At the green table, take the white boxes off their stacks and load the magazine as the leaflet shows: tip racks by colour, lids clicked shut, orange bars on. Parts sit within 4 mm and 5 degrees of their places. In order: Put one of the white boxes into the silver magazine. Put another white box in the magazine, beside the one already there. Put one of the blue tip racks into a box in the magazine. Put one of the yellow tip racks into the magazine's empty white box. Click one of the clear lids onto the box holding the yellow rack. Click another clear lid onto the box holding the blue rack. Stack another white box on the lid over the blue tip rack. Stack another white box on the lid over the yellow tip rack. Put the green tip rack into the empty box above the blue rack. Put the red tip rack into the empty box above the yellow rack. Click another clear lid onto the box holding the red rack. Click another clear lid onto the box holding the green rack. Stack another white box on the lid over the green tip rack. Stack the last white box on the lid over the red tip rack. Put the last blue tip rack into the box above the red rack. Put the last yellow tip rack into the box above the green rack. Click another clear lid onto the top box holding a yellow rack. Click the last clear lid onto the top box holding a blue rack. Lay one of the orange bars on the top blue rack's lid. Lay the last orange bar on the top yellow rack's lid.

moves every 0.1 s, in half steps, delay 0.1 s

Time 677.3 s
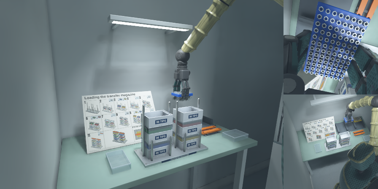C511 R566539494501600501541501409073e622395431

R487448404
R487452404
R487454401
R486456399
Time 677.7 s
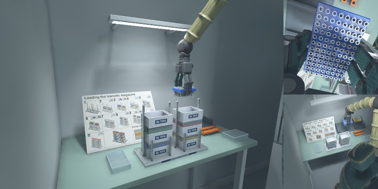C511 R563529473501600501541501409073e622383416

R486460399
R486464399
R486470399
R486484406
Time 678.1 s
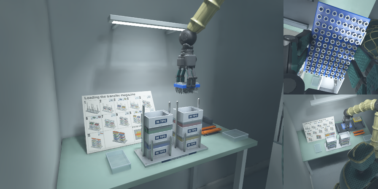C511 R560521452501600502541501409073e623374401

R490500419
R494514452
R497522482
R498518499
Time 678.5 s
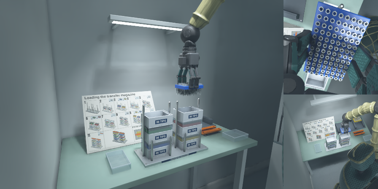C511 R559523440501600501541500409073e620372396

hold
hold
hold
hold
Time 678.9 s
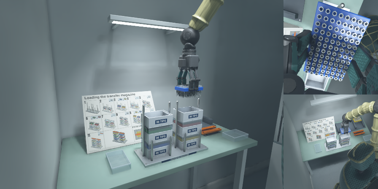C511 R559524441501600501541500409073e619372397

hold
R499500502
hold
hold
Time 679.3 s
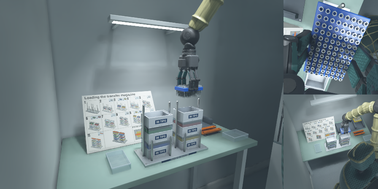C511 R559524441501600501541500409073e619372397

R501510498
R501520498
R501532498
R501540498
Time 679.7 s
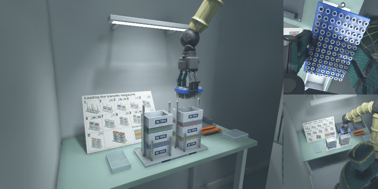C511 R559528441501600501541500409073e616374399

R501554498
R500568500
R500570500
R498564499
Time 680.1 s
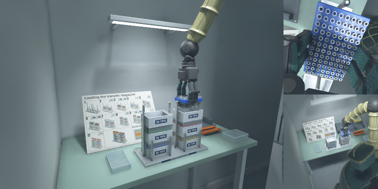C511 R559542441502600500541500409073e606379407

R499546497
R501528498
R501516498
R500514500
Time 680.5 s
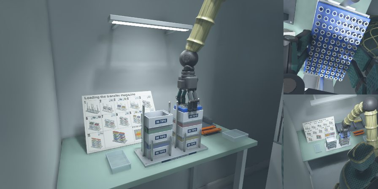C511 R559550441501600501541500409073e600383411

hold
hold
hold
R500504500500500500514
hold
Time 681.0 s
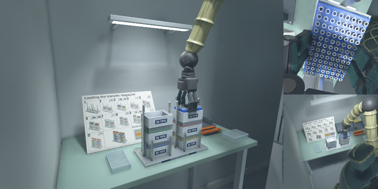C511 R559550441501600501541500409073e600384411

hold
hold
R499492497
R499480497
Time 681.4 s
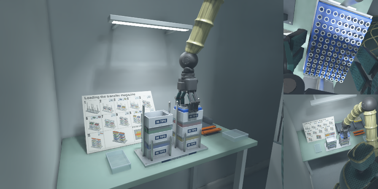C511 R559551441501600501541500409087e600384411

R500460500
R502434504
R511426525
R525438559
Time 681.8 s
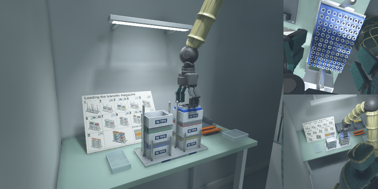C511 R560540442501600501541500409087e610378406

R536466589
R541492603
R540510605500502500497
R540520601
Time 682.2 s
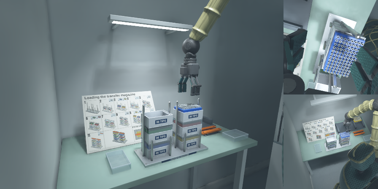C511 R567534461501600500541500409087e623382415

R541526599
R542530602
R542534602
R541538599
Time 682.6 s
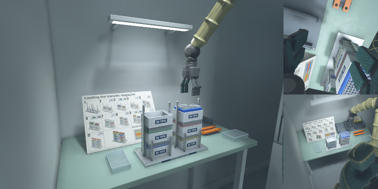C511 R576539482501600500540500408084e630391428

R540540596
R539542595
R539544595
R539548595
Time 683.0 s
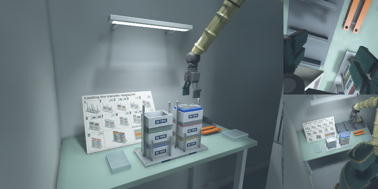C511 R585548503501600500540500408084e635404440

R539550595
R538552593
R537554590
R536558589
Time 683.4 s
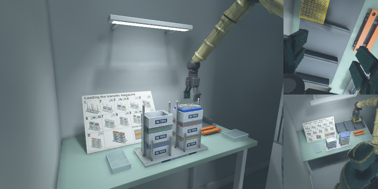C511 R593559524501600500540499408084e639419452

R532562580
R527566565
R518558541503500499500
R509542517
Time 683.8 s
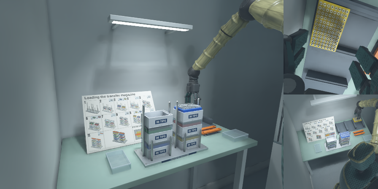C511 R599572540501600499540499408084e639434461

R499524502
hold
hold
hold
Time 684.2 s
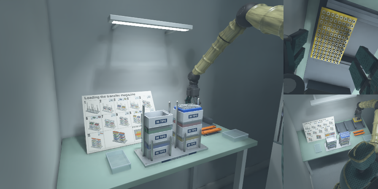C511 R600577541501600500540500408084e638436461

hold
hold
R502508501
R502520501
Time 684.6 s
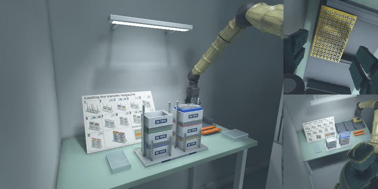C511 R600576541501600501540500408084e638437462

R498534499
R494542499
R495544497
R497540498
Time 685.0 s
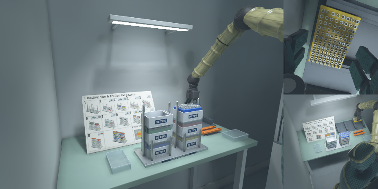C511 R599585541501600500540500408084e636443464

R501530498
R501518498
R501506498
R499500497
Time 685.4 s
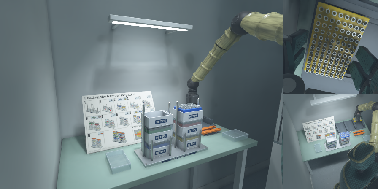C511 R599591541501600500540500408084e635446466

hold
R498498499500498500477
hold
hold
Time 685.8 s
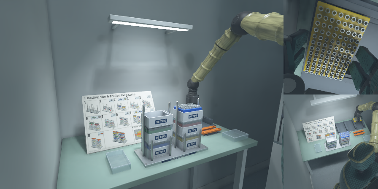C511 R599591541501600500541500409081e636446466

hold
R499498497
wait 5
R499498497
hold
hold
R499484497
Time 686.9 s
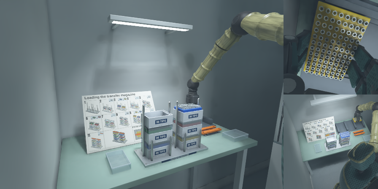C511 R599591541501600500541500409073e636446466

R499470497
R498444499
R499422497
R493402491
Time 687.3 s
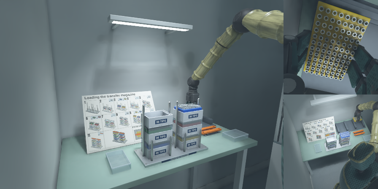C511 R599583541501600501541500409073e638439463

R487396483
R475402464
R461412444
R453424430
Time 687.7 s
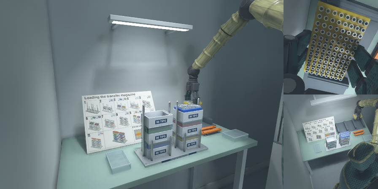C511 R597564537500600501541501409073e639427457

R448432423
R445442421
R442446419
R441452416
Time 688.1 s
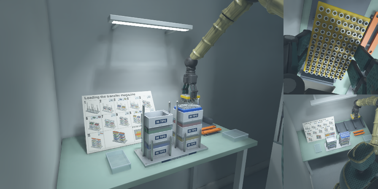C511 R585548519501600501541501409073e633408444

R440454413
R440456413
R438458412
R438460412
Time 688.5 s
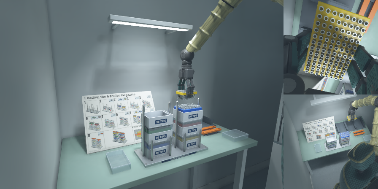C511 R572539501501600501541501409073e626396433

R438464412
R438466412
R439466410
R439468410
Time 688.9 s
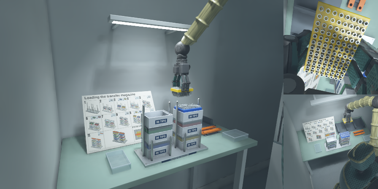C511 R559531482501600501541500409073e618387421

R439470410
R437472411
R437474411
R437476411499500502500
